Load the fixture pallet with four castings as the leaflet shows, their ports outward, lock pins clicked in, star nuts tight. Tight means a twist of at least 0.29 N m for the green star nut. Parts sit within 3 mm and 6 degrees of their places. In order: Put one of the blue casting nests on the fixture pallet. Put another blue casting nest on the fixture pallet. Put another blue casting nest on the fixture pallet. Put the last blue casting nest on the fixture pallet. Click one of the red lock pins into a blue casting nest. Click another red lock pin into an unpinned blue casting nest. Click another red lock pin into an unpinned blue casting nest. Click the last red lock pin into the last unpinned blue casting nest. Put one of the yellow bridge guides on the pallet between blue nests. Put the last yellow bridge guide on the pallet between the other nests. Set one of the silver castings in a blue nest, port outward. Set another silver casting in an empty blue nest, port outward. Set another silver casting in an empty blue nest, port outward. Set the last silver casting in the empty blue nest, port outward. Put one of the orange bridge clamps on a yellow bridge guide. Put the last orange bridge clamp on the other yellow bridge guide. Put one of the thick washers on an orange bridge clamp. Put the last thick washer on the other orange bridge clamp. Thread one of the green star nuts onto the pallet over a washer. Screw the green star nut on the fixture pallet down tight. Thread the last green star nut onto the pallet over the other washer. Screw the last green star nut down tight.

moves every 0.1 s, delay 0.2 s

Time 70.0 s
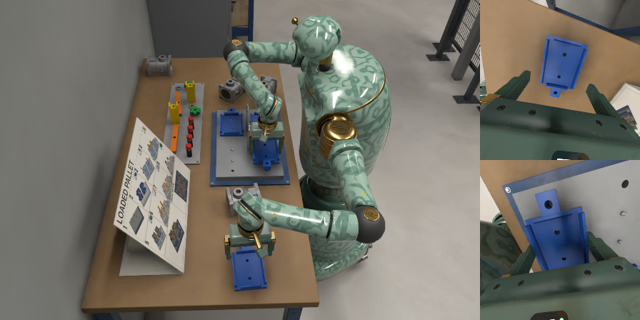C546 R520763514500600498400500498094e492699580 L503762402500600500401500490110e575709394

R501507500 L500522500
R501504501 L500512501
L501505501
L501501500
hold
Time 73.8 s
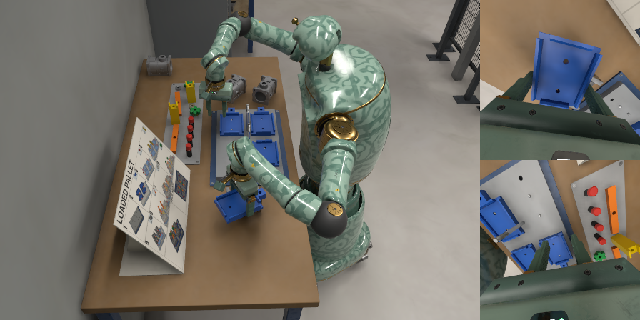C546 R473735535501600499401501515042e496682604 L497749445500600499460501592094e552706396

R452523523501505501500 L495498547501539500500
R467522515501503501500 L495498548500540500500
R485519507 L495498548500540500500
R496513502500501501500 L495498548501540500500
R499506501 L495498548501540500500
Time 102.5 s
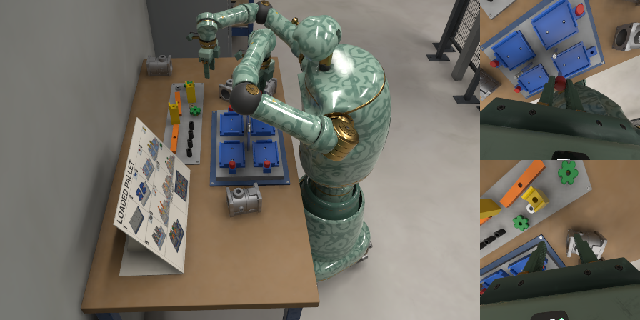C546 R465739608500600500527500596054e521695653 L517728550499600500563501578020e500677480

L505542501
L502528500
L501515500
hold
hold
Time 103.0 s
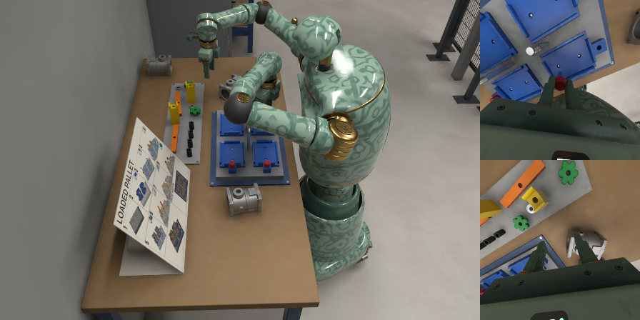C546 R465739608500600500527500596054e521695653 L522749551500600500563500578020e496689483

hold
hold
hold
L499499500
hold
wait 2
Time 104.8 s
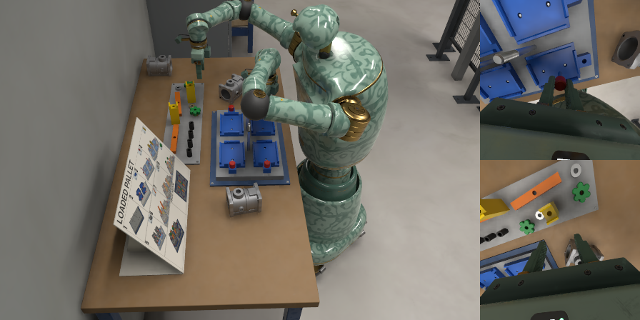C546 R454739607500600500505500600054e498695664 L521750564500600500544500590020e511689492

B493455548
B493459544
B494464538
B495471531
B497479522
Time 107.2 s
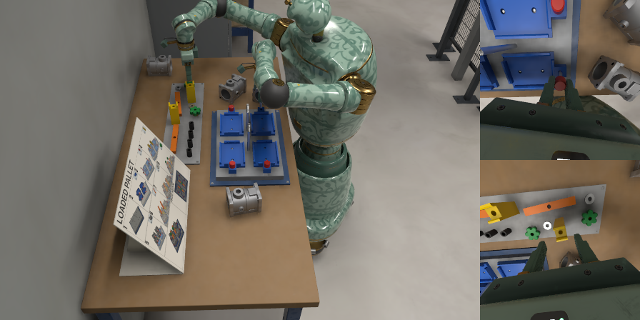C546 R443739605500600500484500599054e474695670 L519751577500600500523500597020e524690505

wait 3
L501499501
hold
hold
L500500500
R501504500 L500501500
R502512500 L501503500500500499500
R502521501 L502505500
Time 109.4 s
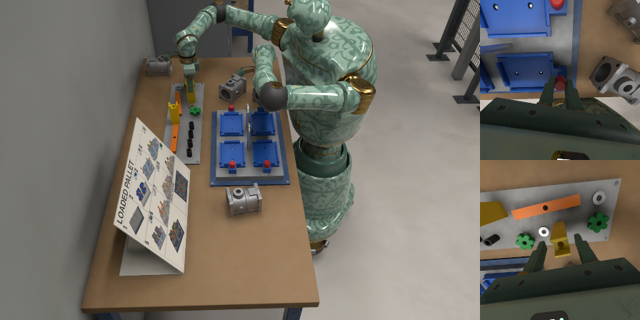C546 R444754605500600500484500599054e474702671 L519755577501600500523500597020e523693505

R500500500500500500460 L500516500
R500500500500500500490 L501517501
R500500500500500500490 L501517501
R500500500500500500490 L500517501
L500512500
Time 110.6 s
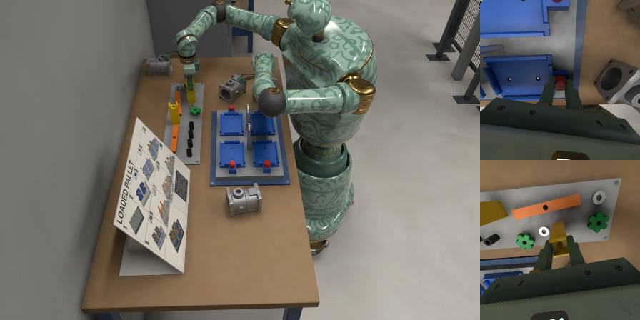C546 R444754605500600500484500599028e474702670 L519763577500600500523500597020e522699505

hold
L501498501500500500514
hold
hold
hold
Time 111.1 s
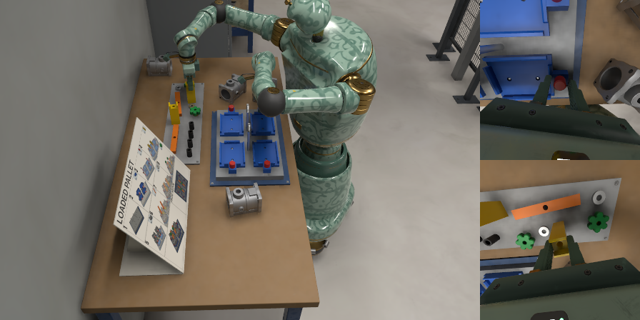C546 R444754605500600500484500599028e474702670 L519763577500600500523500597034e522698505

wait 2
L500494500
L500485500
R501494500 L499471497
R502484499500499500500 L499455493
R509473492500494500500 L497449483500498500524
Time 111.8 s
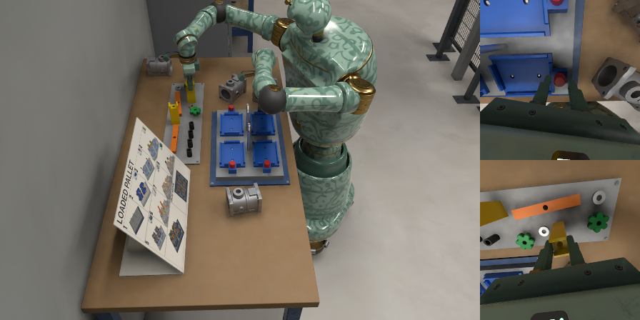C546 R444754605500600500484500599028e474702670 L519758577500600500523500597034e522696505

R522466480500486500500 L495451469500497500500
R534464469500478500500 L492461456500496500500
R541467463500473500500 L490473448500494499500
R544469461500471500500 L489484443500493499500
R544469460500470500500 L488493439499493500500
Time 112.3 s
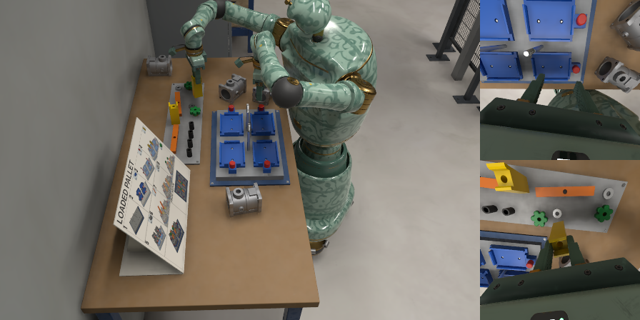C546 R457737593500600500455500589028e472693663 L515733558500600501516499599058e535680489

R545469459500470499500 L488498436499494500500
R545469459500470499500 L488501436499493500500
R545469460500470499500 L488502436499493500500
R545469460499470499500 L488502436499493500500
R545469460499470500500 L488502436499493500500
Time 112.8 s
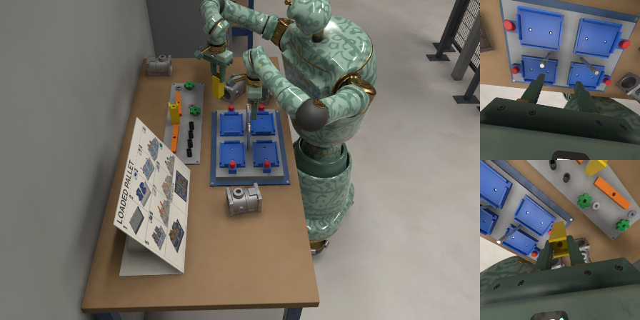C546 R481721572500600501414499551028e470681641 L508732525500600501504499600058e551685467

R544469460500470500500 L488502436499493500500
R539477465500474499500 L488502436499493500500
R531490473499480499500 L487503436499493500500
R519502483499487499500 L487503437499493500500
R508509493 L487502437499493500500
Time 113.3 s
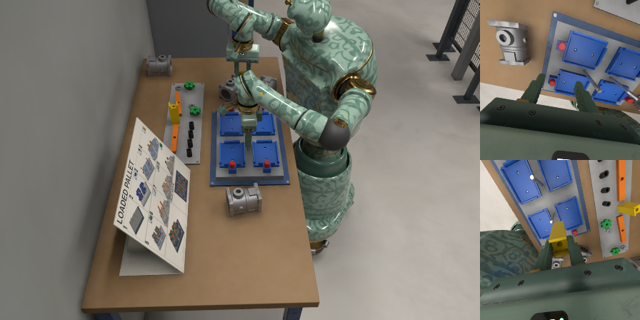C546 R501709554500600501400500507028e476670621 L502732494500600501492499600058e562691459

R503510498499498500500 L488506439499493500500
R501508500 L490514445498494500500
R501504500500500500500 L493519460498496500500
R500501500 L497520479
R501500501 L499517492499499501500
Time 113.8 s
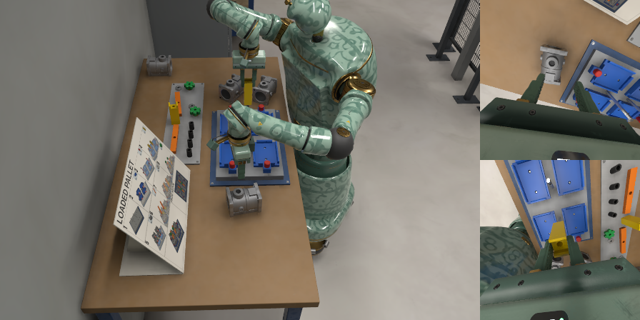C546 R504713550500600500400500498028e477672616 L496736463501600501481499598058e566697456

L500510498
L500504500
hold
L501500500
hold
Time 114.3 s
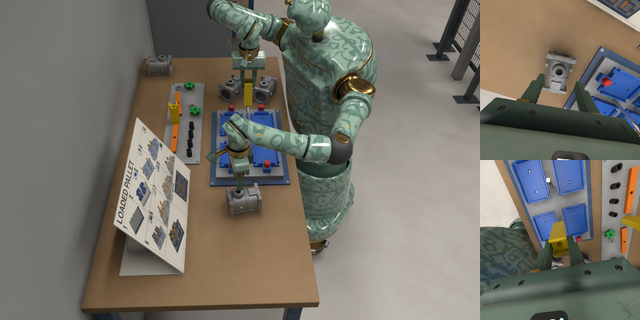C546 R504714551500600500400500498028e477672615 L495742459500600500480500598058e566701455

hold
hold
hold
R500499501
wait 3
R501500502500501499500
R502502502
R502504502
R501505501
R501505501
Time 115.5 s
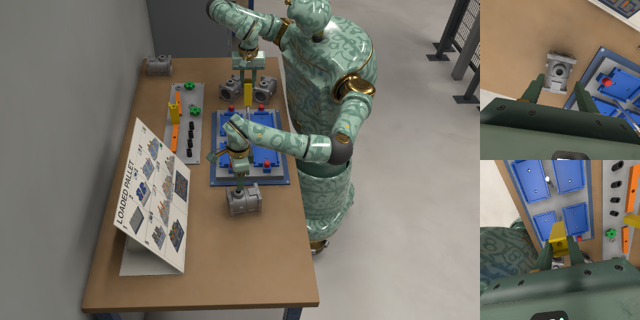C546 R504714551501600500400501499028e476673616 L495743459500600500480500598058e566702455

R501505500
R501503500
hold
R501499501
hold
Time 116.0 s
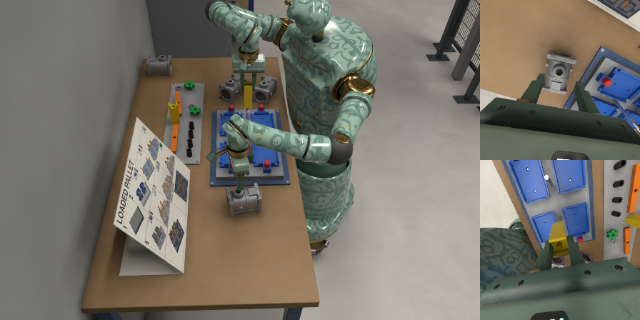C546 R504717551501600500400501499028e475675616 L495743459500600500480500598058e566702455

R501500501
R501507501500500499500
R501516501
R501529501
R502539501
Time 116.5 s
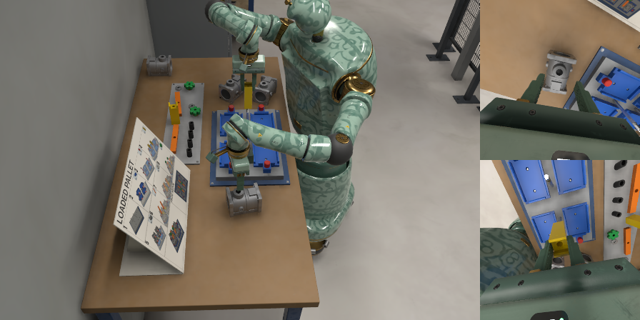C546 R504719551501600500400501499028e475676616 L495742459500600500480500598058e566702455

R502542501
R502551501
R502536501
R503524501
R502518501
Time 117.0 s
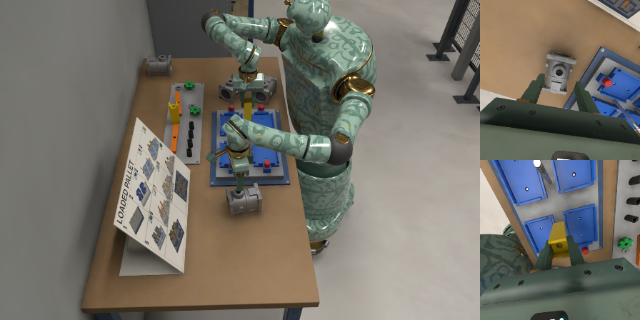C546 R504739551501600500400501499028e470688615 L495743459500600500480500598058e566702455

R503516502
R503508502
hold
R503499502
hold
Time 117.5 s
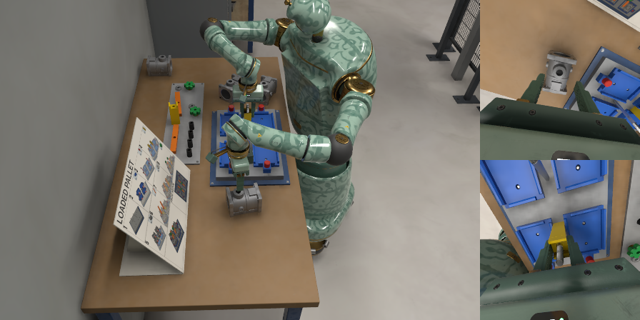C546 R504749551501600500400501499028e469694614 L495743459500600500480500598058e566702455

R503500502500500500516
hold
hold
hold
hold
hold
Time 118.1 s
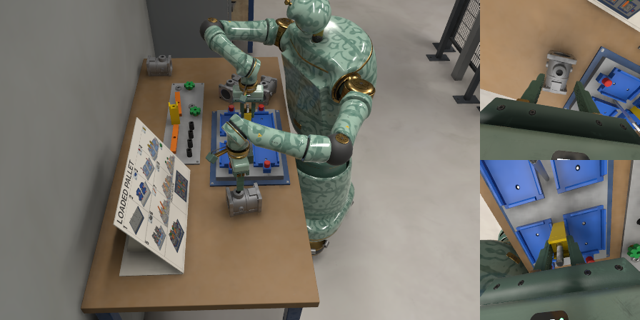C546 R504750551500600499400500500028e469694614 L495743459500600500480500598058e566702455

R500497500
R500488500
R500476500
R500461500
R499451500
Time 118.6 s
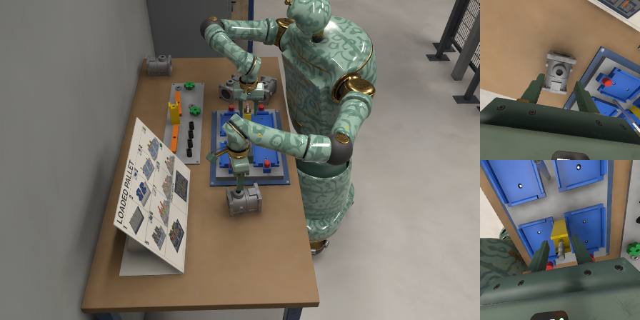C546 R504744551501600500400501499044e470691615 L495743459500600500480500598058e566702455

R495453501500503500500
R487464503500507500500
R470483508501516500500
R453501512501525500510
R442511515500531500500
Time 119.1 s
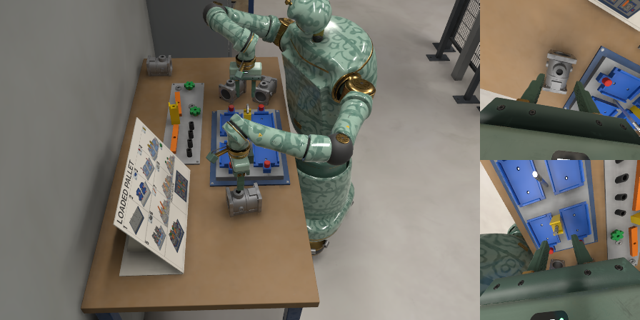C546 R498724553501600500401501512044e472679620 L495742459500600500480500598058e566702455

R438513516500534501500
R437514516501535501500
R436515516501535501500
R435515516501535502500
R435514517501535502500
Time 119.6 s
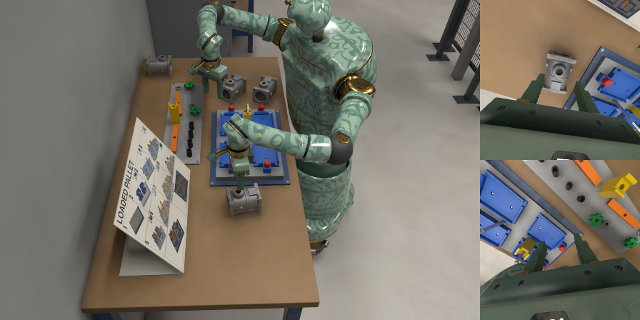C546 R464731561502600500426502568054e468685632 L495742459500600500480500598058e566702455

R438514516500534502500
R443513515500532502500
R458510511500523502500
R475506506500514502500
R487503503500507501500
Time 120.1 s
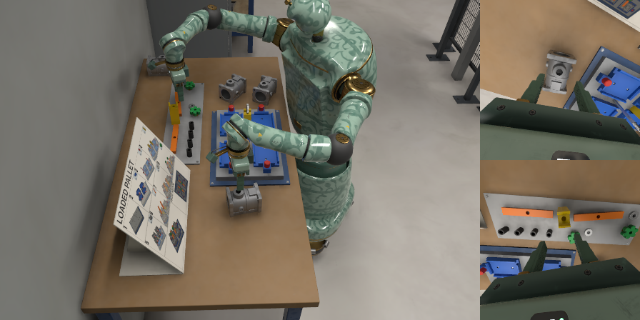C546 R435738568501600500473501596054e467690633 L495743459500600500480500598058e566702455

R494501501500503501500
hold
hold
hold
R500507500500501500500
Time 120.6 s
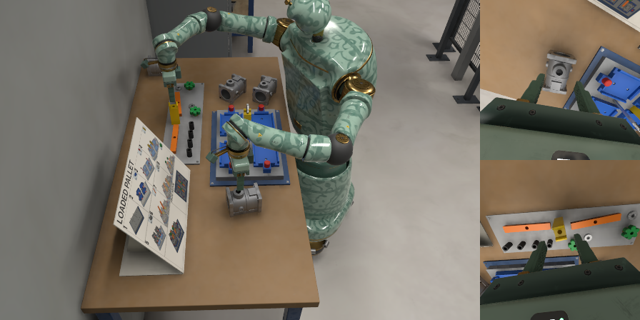C546 R430739569500600500482500598054e467692631 L495743459500600500480500598058e566702455

R499517500
R499525500
R500528499e497519501
R501524499e498517502
R501517500e498512501
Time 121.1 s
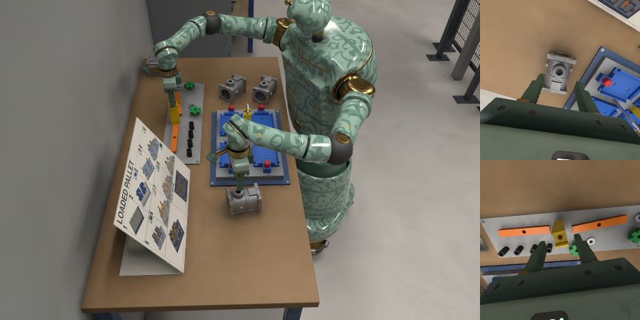C546 R429748569500600500483500599054e466695631 L495743459500600500480500598058e566702455

R501509501
R501504501500500500460
R501500500500500500460
R501500500500500500464
hold
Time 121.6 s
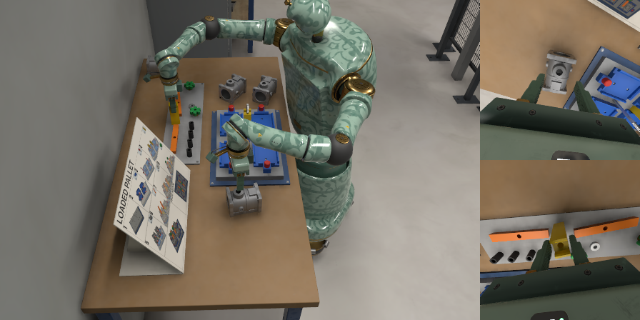C546 R430754569500600500483500599028e465701632 L495742459500600500480500598058e566702455

R500498500
R501490500
R503479498500499501500
R513467492500493501500
R526460485500486500500
R538463477500480500500
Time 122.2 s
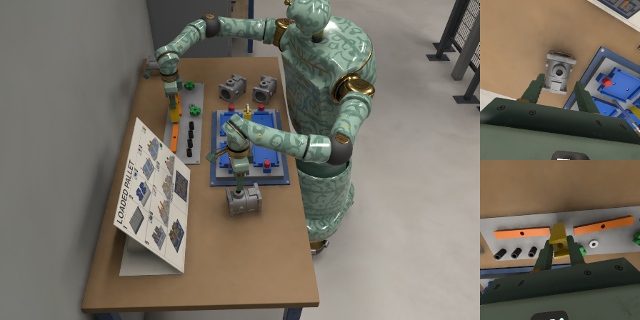C546 R432747568500600500479500598028e466696631 L495742460500600500480500598058e566702455

R545470472501476500500
R549474470501474499500
R550474470500473499500
R550474470500473499500
R550473470500474499500
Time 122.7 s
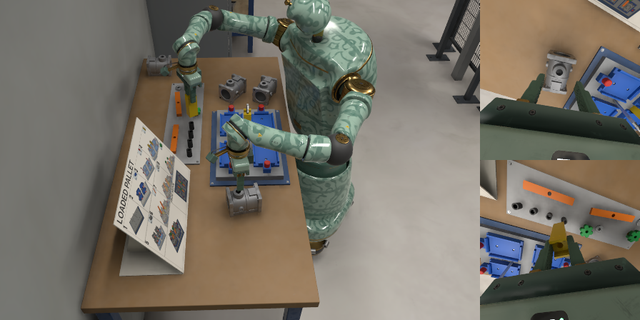C546 R453732555500600501443499582028e469687625 L495743459500600500480500598058e566702455

R550474470500474500500
R549474470499473500500
R549474470500473499500
R549474470500474499500
R549474470499474500500
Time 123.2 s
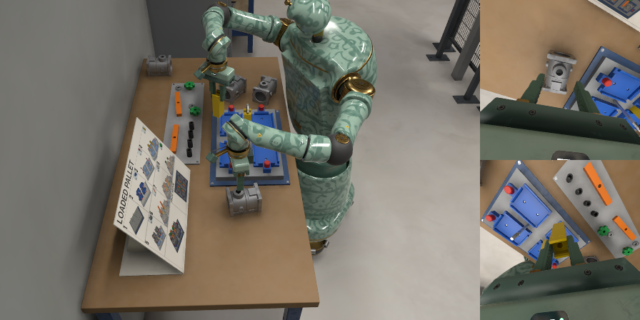C546 R480718538500600500410499543028e476677610 L495743459500600500480500598058e566702455

R546477472499476500500
R536489478500481500500
R525501485500486500500
R513509493499492500500
R505511498
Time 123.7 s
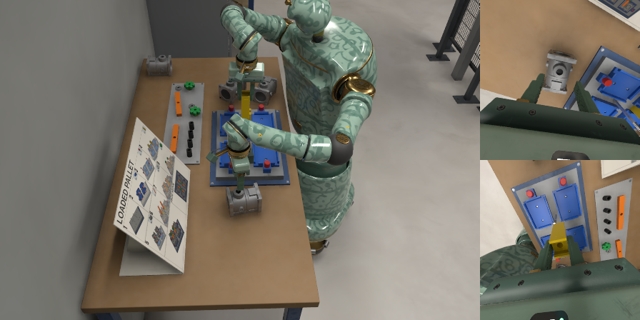C546 R504709523500600501400500500028e491669592 L495743459500600500480500598058e566702455

R501508500
R500505501
R500502501
hold
hold
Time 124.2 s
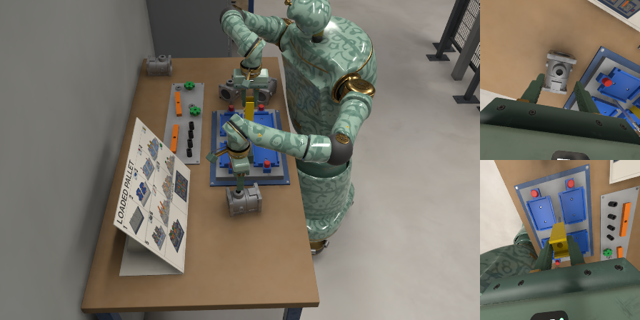C546 R505713522500600500400500497028e490671592 L495743459500600500480500598058e566702455

hold
R501502501500500499500 L501508500
R501505501500501498500 L501518500500499500500
R501506501e494509501 L501528500
R501505500 L502532499
R501505500 L502527500
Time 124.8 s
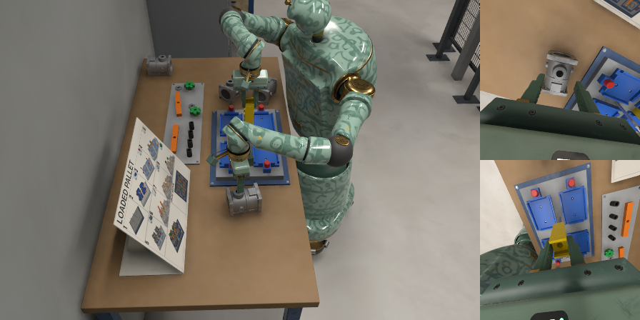C546 R505715523501600500400501498028e489672592 L495746459500600500479500598058e566704455

R501505501 L501519500500500500500
L500510501
L500504501
hold
hold
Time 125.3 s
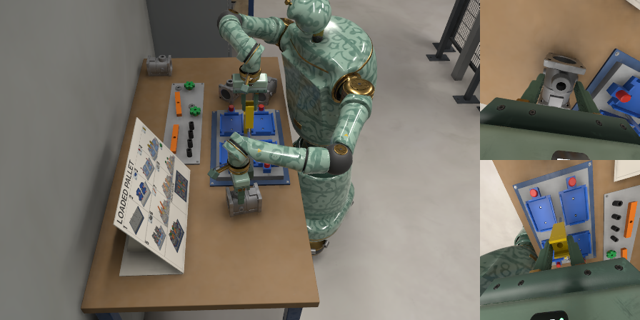C546 R505718523501600500400501498028e487675592 L495759459501600500479500598058e567711454

R501499500
hold
R501500501 L501499501500500500460
R501507501 L501499501500500500460
R501516501 L501499500500500500460
R501529501500499499500 L500501500500500500490
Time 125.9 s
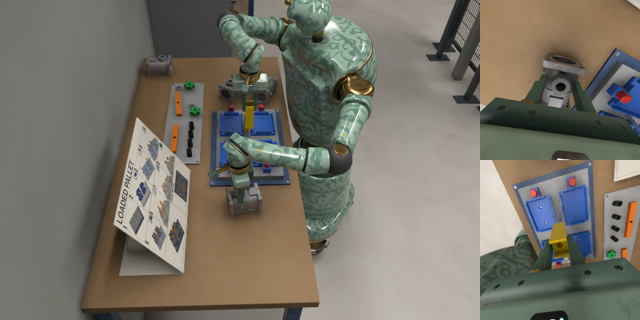C546 R505718523501600500400501499028e487675592 L495759459500600500479500598036e567711454

R501539501 L500501500500500500490
R502542501500500499500 L500501500500500500490
R502541501
R502534501
R503525501
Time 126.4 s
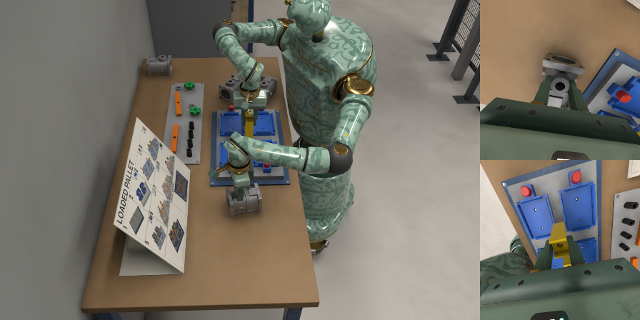C546 R505737523501600499400501498028e483685591 L496759459500600500479500598032e567711454

R503519501
R503515501
R503509501
hold
hold
